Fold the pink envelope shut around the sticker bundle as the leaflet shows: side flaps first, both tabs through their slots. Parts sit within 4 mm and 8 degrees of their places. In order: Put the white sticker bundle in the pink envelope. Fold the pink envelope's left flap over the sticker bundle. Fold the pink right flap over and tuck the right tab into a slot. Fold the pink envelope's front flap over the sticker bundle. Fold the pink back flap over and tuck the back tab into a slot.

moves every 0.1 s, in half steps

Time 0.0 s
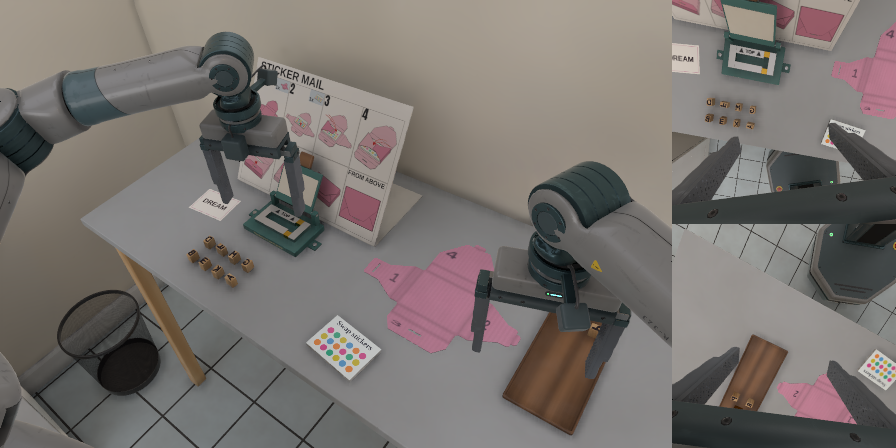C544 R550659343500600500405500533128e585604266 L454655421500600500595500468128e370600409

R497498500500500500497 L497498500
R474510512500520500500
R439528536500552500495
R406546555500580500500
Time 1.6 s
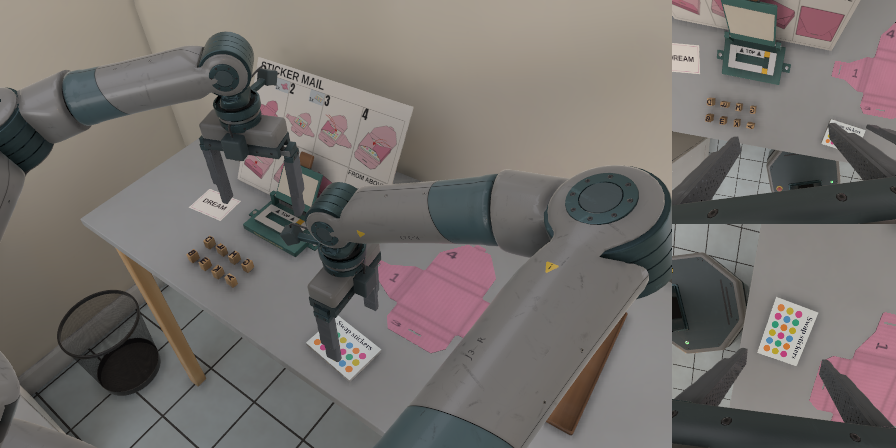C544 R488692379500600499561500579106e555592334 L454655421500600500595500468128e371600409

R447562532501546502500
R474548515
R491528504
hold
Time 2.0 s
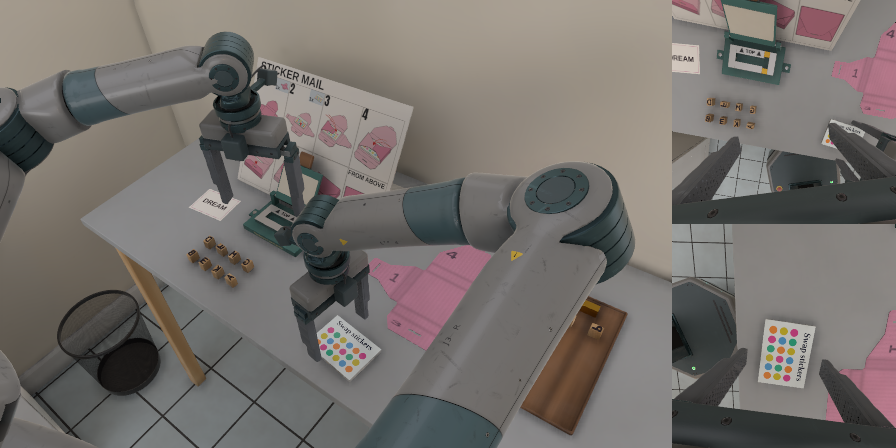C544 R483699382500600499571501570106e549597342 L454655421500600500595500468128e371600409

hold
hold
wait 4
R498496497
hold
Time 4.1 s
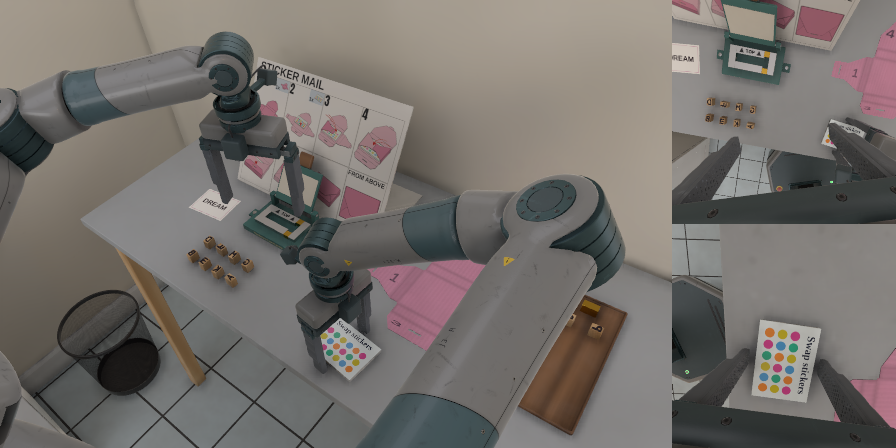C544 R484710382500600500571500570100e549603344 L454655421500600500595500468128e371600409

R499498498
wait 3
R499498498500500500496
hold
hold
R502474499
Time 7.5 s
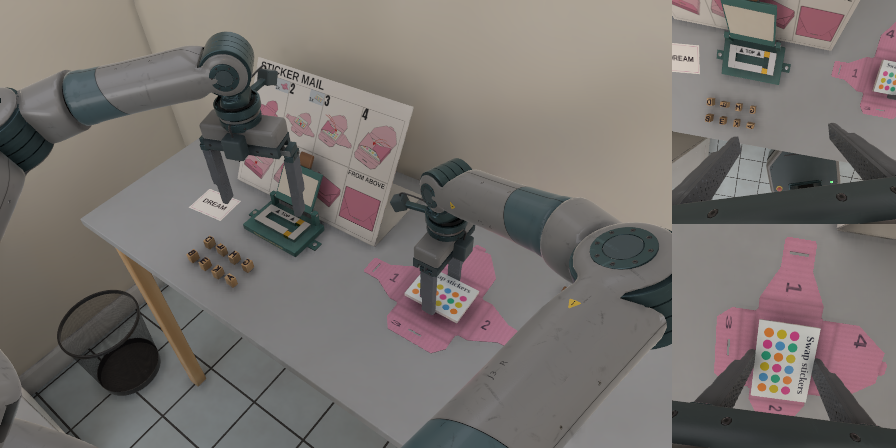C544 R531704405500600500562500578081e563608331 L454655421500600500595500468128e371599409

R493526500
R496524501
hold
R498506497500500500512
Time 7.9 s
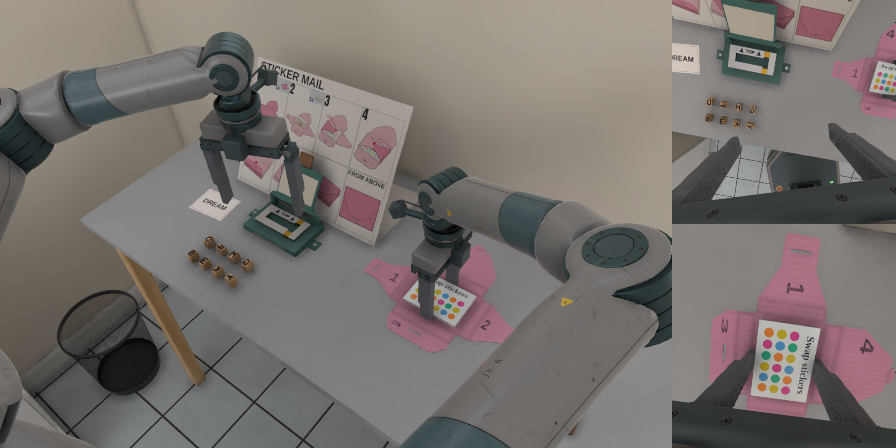C544 R530709405500600500562500578081e562610332 L454655421500600500595500468128e371600409

hold
hold
hold
hold
hold
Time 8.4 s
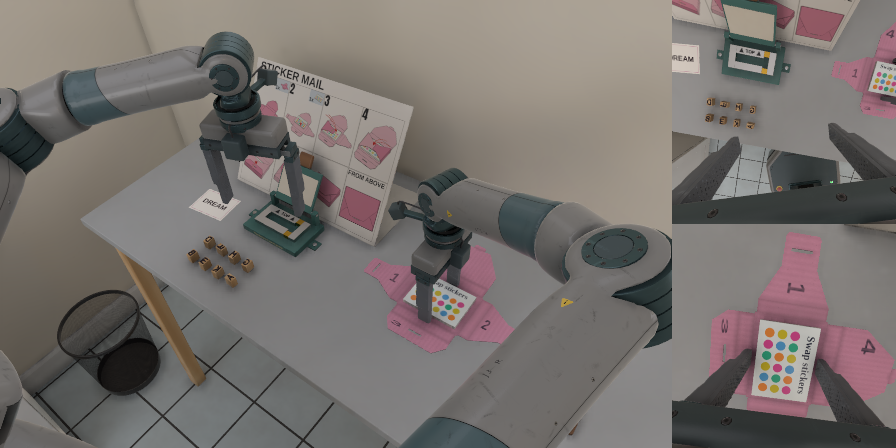C544 R530709405500600500562500578093e562610332 L454655421500600500595500468128e371600409

R500482497505500506500 L530528503500476500487
R505468494512500513500 L560558507500452500475
R513468488526500531500 L586584511500434500500
R521478482538500547500 L596592511502430499488
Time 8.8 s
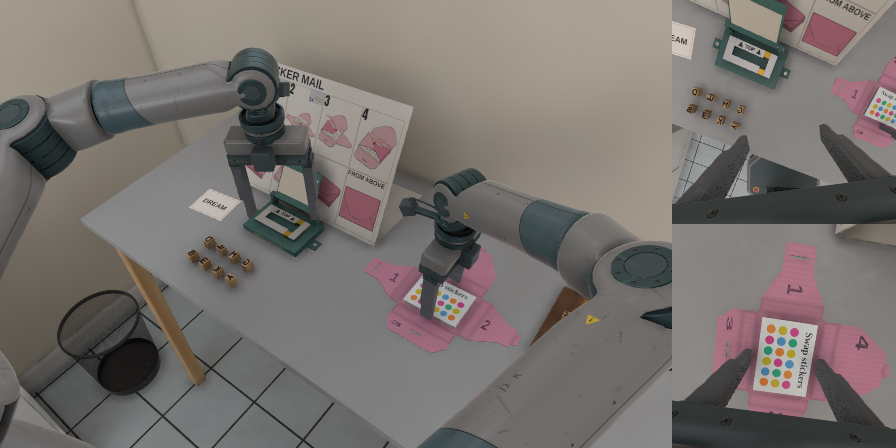C544 R531705404490599508562500579093e567610326 L463664423500600499600500493091e378603409

R525486476546500558500 L598592511502428499500
R526484475551500562500 L598592511502428499487e602550486
R526482475552502563500 L596592511502426499500e607546480
R528480477549502558500 L595592514502426499488e610552473
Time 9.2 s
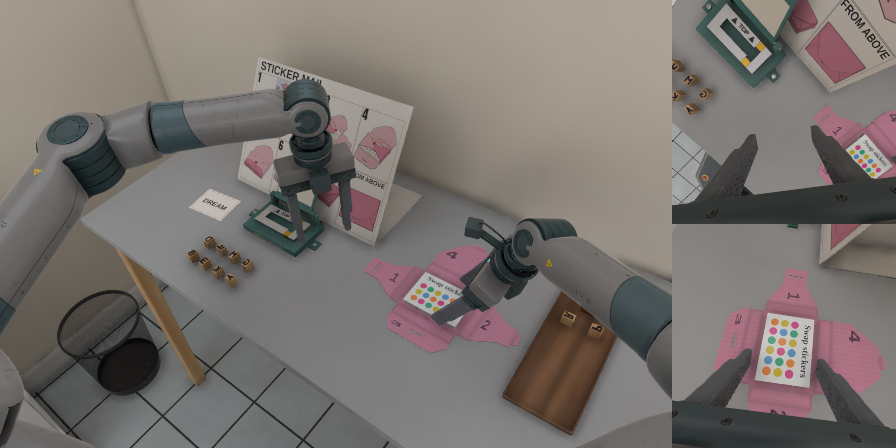C544 R536704400456584533562501579093e581623300 L480680425499600499594501534066e395611407

R522484483537502542500 L594594515502426499500
L592592513502428499490
R503494498 L587592512503430498500
L574588509503438498500
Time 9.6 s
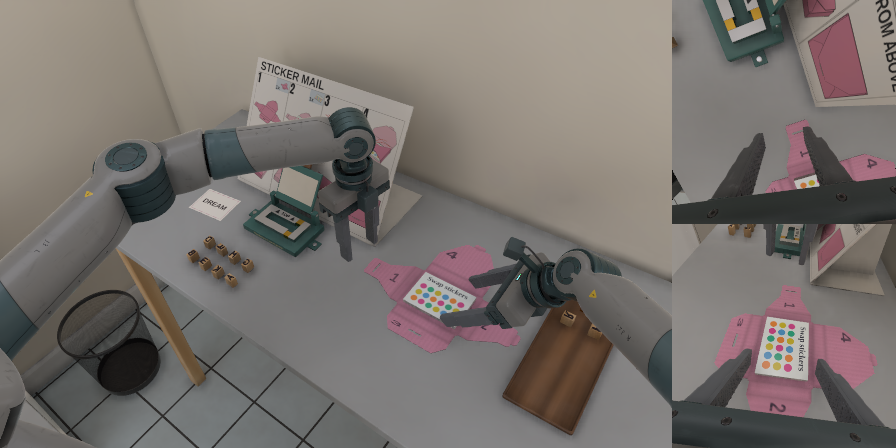C544 R538702399446572543562500578093e585631288 L495695428499600499572501569056e413621402

L552580506503458498500
L530566503502478499500
L511542502
L502520499502498499500
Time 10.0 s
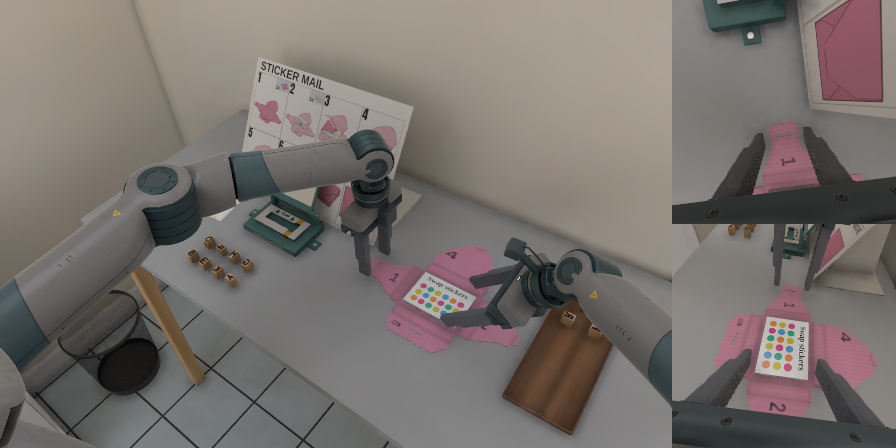C544 R538702399445572543562500578093e585631288 L501706429500600499562501578056e422629397

hold
hold
hold
L497498500
L497504500
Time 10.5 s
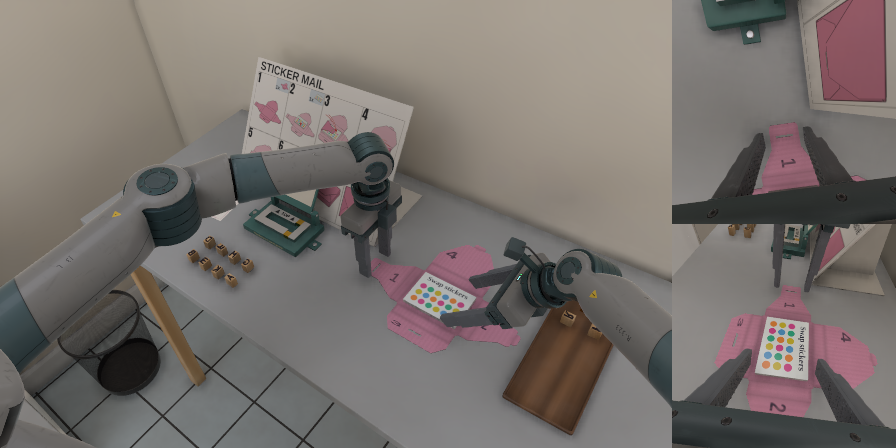C544 R538702399445572543562500578093e585631288 L501707429500600500562500578056e422630397

L496514501
L494520499
L496522498
L496516498
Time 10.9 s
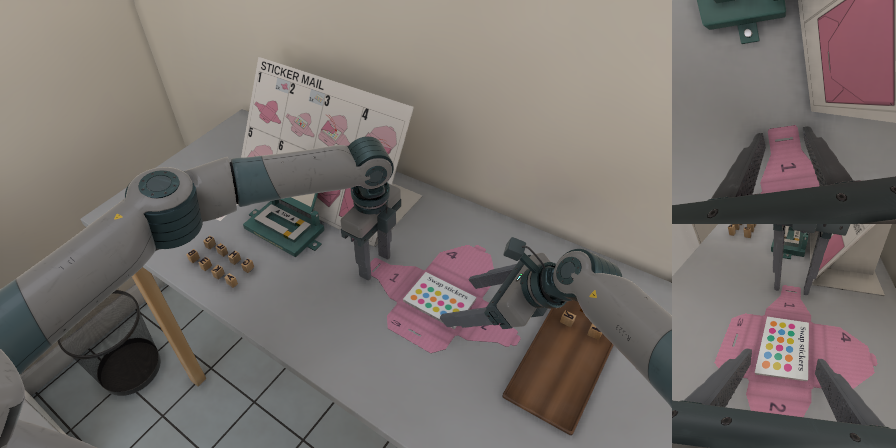C544 R538702399446572543562500578093e585631288 L501709429500600500562500578056e422631397

hold
hold
hold
L498506497500500500497
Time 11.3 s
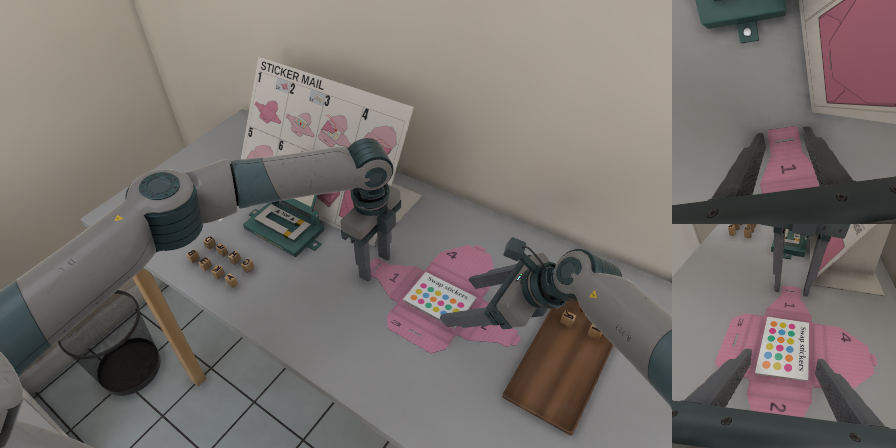C544 R538702399446572543562500578093e585632288 L501710429500600500562500578056e422632397

hold
L498506497500500500497
hold
L496506498500500500497
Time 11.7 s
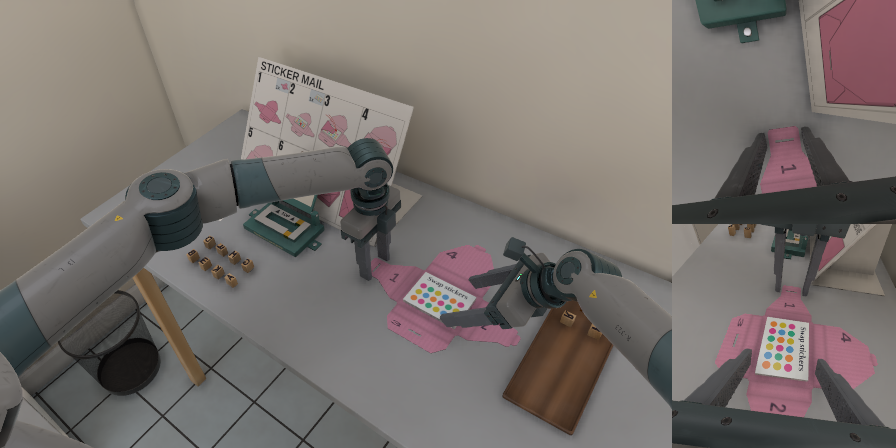C544 R538702399446572543562500578093e585632288 L501710429500600500562500578051e422632397

hold
L496506498500500500497
hold
L498506497500500500497
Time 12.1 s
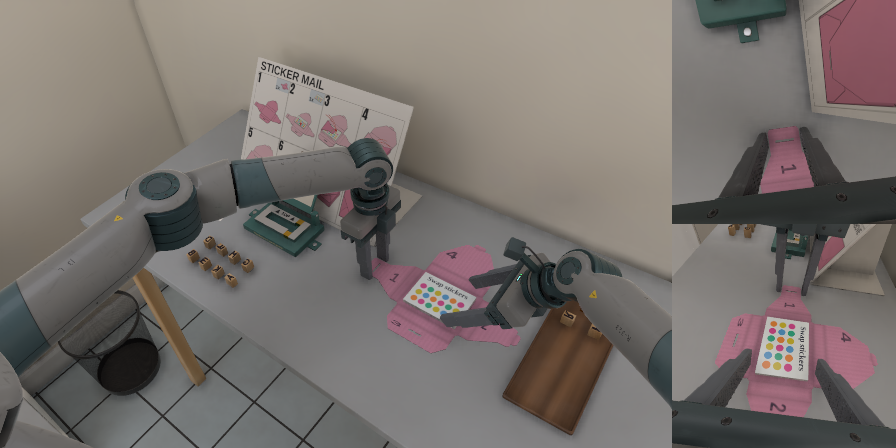C544 R538702399446572543562500578093e585632288 L501710429500600500562500578047e422632397

hold
L499506498500500500497
hold
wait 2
R488498494 L496502498
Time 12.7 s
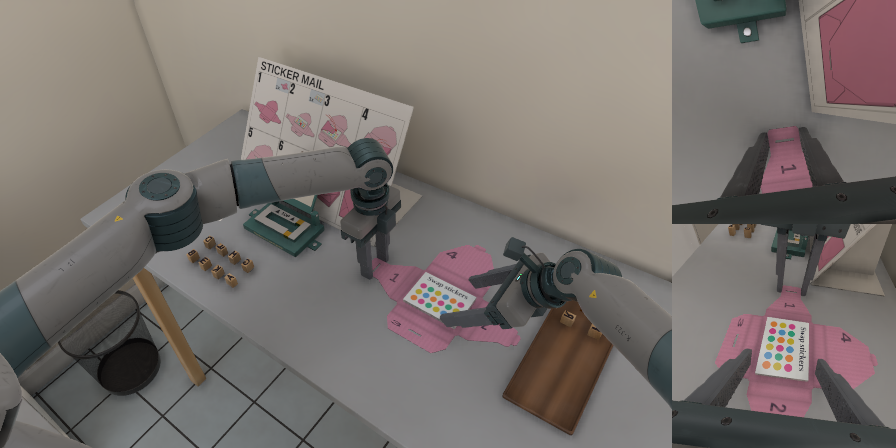C544 R538702399446572543562500578093e585632288 L501710429500600500562500578044e422632397

R477498490 L495498496e506496498
R468496487 L484498492e490490507
R465496486 L470496487e473490518
R464496485 L460496483
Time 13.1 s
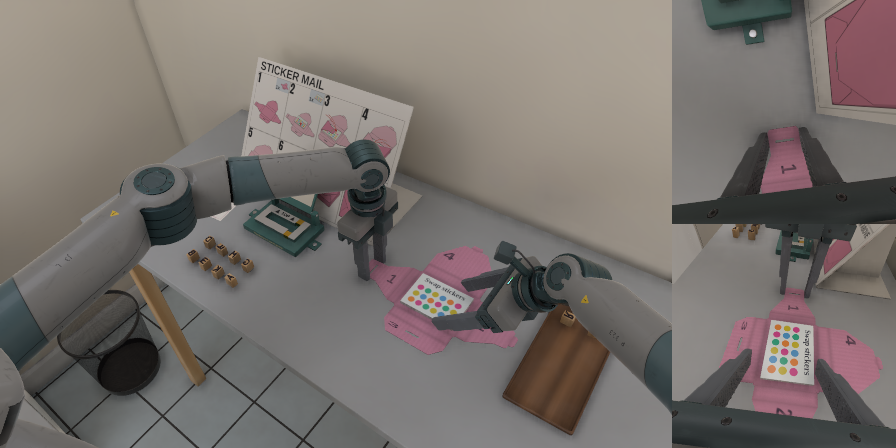C544 R534702397446572543562500578093e585631287 L498710428500600500562500578044e419630398

R464496485 L456496481
R464496485 L456498481500500500500
R466496485 L456498481
R465498484 L456498481
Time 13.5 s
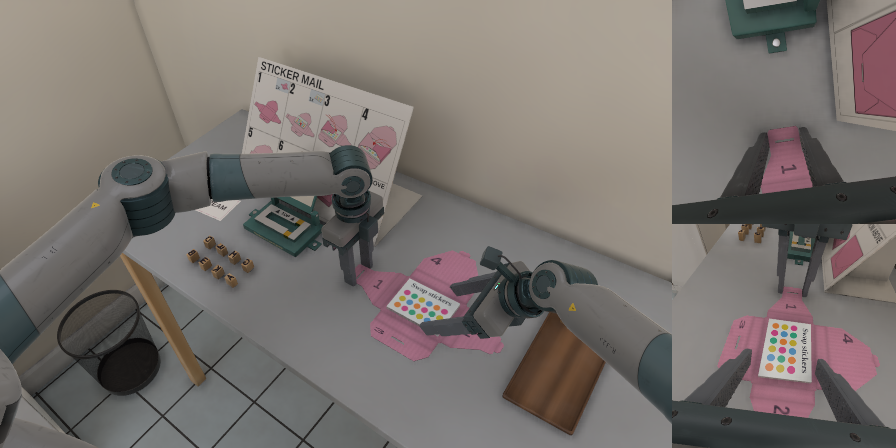C544 R528702395446572543562500578093e585630286 L491710425500600500562500579044e410629403

R465498484 L456498481
R464498485 L456498481
R464496485 L454498482
R465496486 L456498481
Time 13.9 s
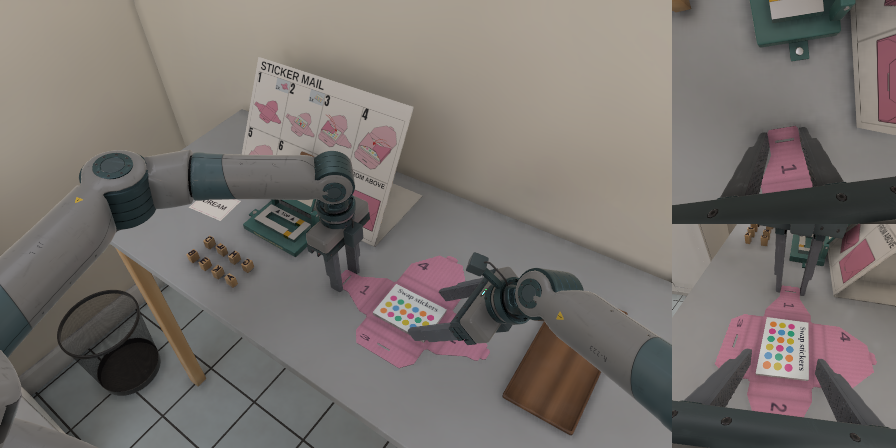C544 R523702392446572543562500578093e585629285 L484710422500600500562500579044e402628406

R466498485 L458498484
R469506486 L470498487500500500496
R474512489 L482498493500500500508
R482510493 L492498496
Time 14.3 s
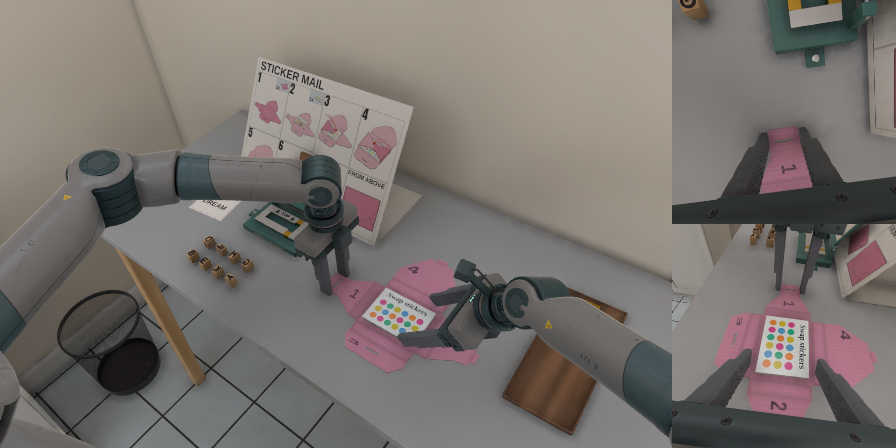C544 R518703390446572543562500578093e585629285 L480710420500600501562500579044e397628408

hold
hold
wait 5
L496496498
hold
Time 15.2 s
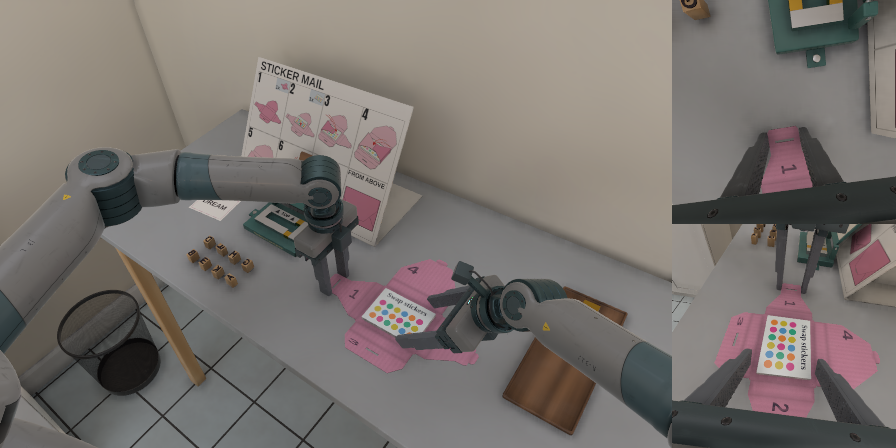C544 R518704390445572543562500578093e585629286 L480710420500600501562500579044e397628408

hold
hold
R497510500
R498522501500498500500
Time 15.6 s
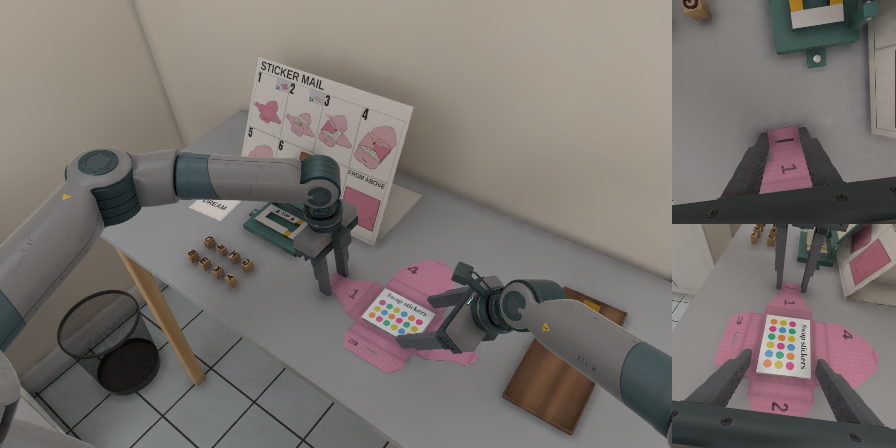C544 R518704390445572543562500578093e585630286 L480710420500600500562500579044e396628408

R498528501e496512518
R500524500500498500500e498508511
R499516498 Le504498499
hold
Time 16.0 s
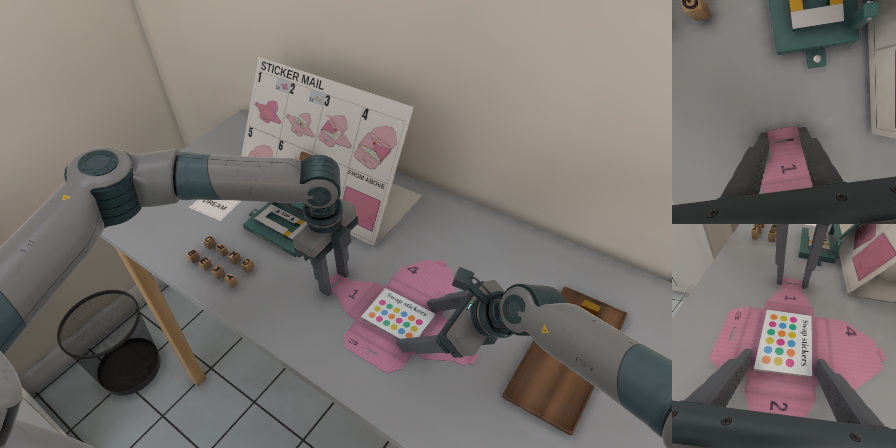C544 R518707391445571543561500579093e585631287 L480710420500600500562500579044e396628408

hold
hold
hold
L499496498504500505504
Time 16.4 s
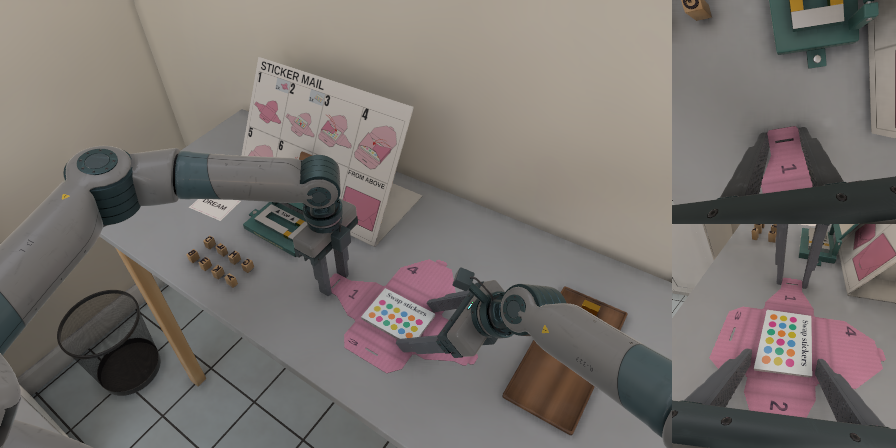C544 R518707391444571543561500579093e585631287 L480710420500600501562500579044e397627408

L499494498506500508500
hold
L499494498
hold
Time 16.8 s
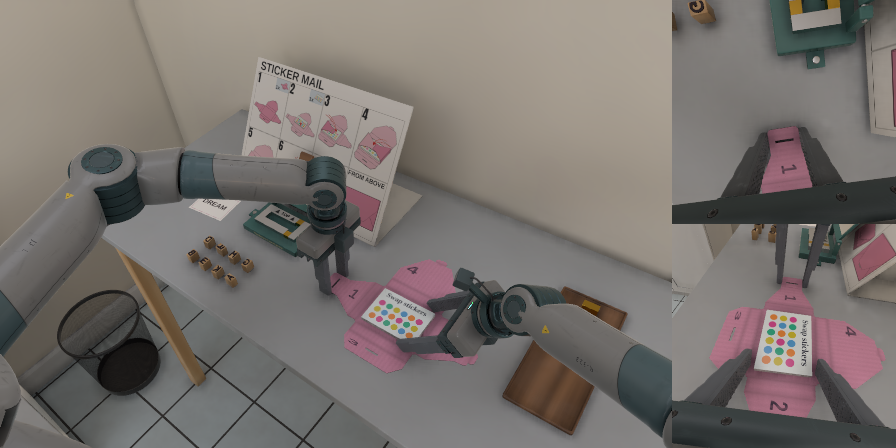C544 R518707391444571543561500579093e585631287 L480709420496600503562500579044e399626407

L497498500500500500510
L497498500500500500506
hold
hold
hold
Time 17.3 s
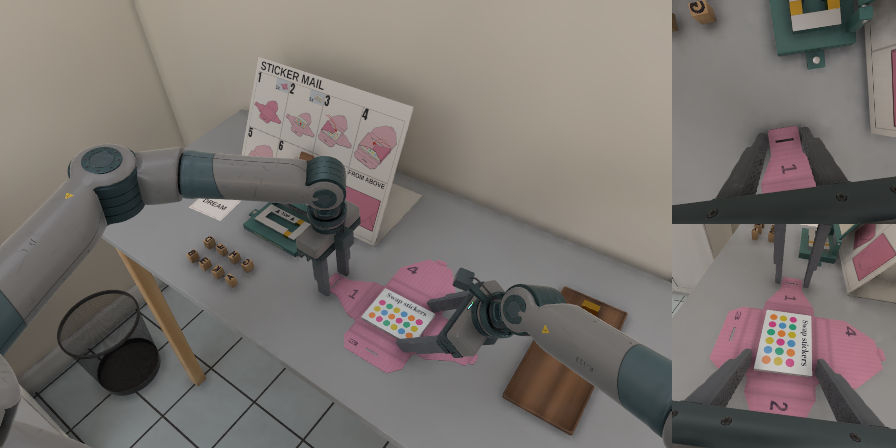C544 R518707391444571543561500579093e585631287 L480709420496600503562500579050e399626407

L499502498496500495500
L499506498494500492500
hold
L497504500
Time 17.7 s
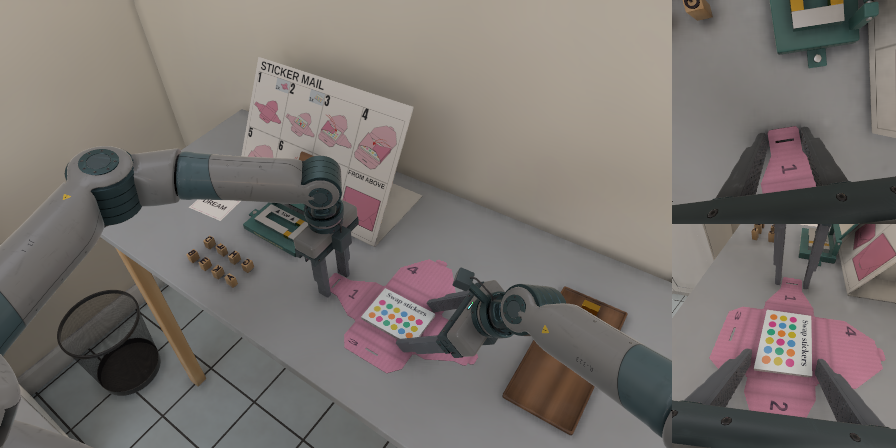C544 R518707391444571543561500579093e585631287 L480710420499600501562500579050e397627408

hold
L499500498499500498489
hold
hold
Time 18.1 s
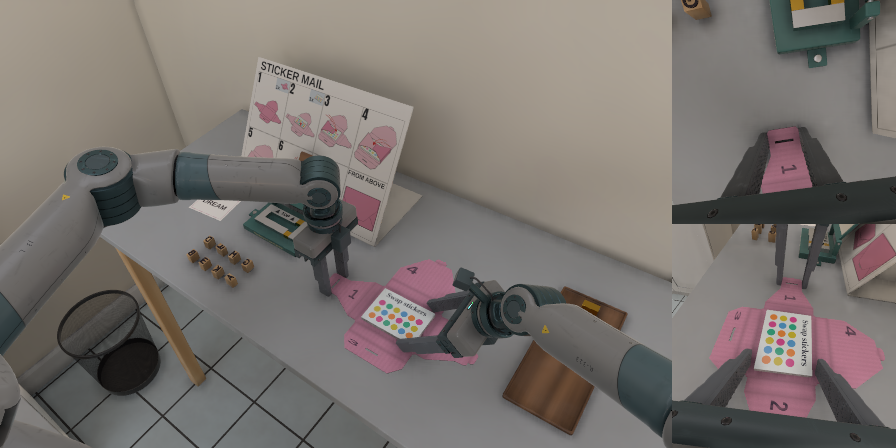C544 R518707391444571543561500579093e585631287 L480710420500600500562500579044e396627408

L497500500500500500500
L497498500501500502494
L499488498504500505500
L499478498507500510500
L500468497510500513500
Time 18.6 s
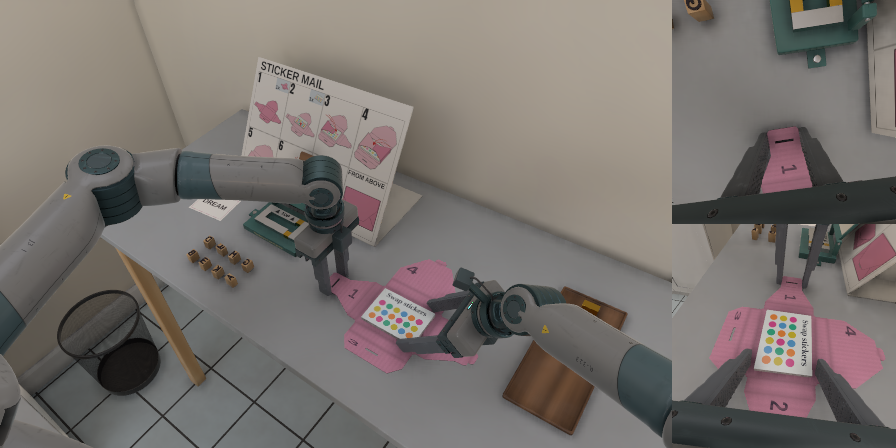C544 R518707391444571543561500579093e585631287 L480709420498600502562500579044e398626408

L504464495511500514500
L505464494512500513500
L508466491512502513500
L508466491514502515500e550470477
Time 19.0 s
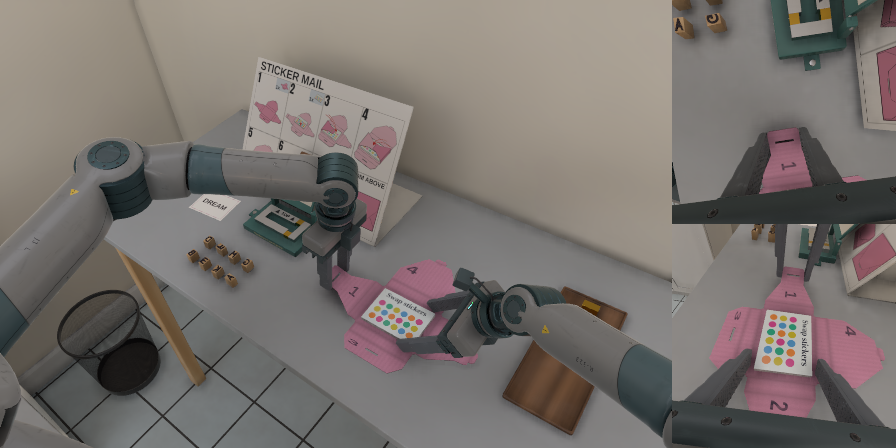C544 R518707391444571543561500579094e585631287 L480704419490599508561500579044e405621405

L510468490514502515500e554470475
L512470489515500516500
L513470488515500516500
L513474488513500518500
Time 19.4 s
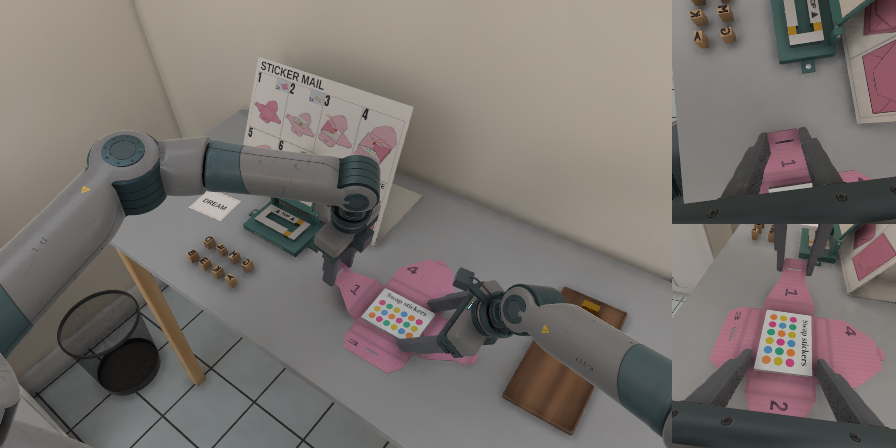C544 R518707391444571543561500579093e585631287 L482699418480597516562500579044e414616401

L515474486515502516500
L516476485514502515500
L515478484512502513500
L510484487507500510500
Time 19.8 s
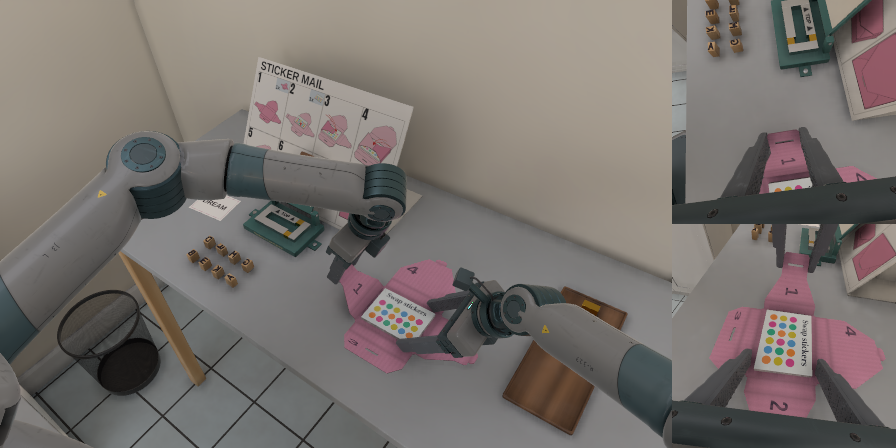C544 R518707391444571543561500579094e585631287 L485695416468592525562500579044e423614395

L506490491504500505512
hold
L499498498
hold
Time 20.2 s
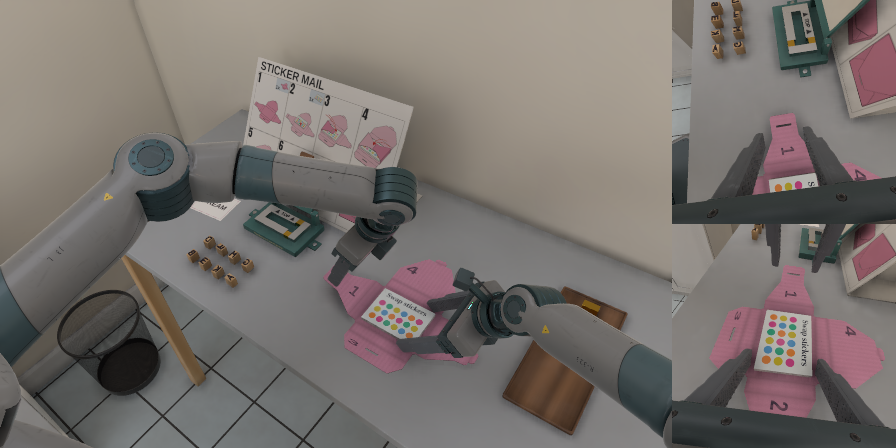C544 R518707391444571543561500579093e585631287 L486693415466590526562500579056e426613394

L497500502499506498500
L488502511488538497500
L478504521476574495500e428494544
L470506530468602494500e398492557
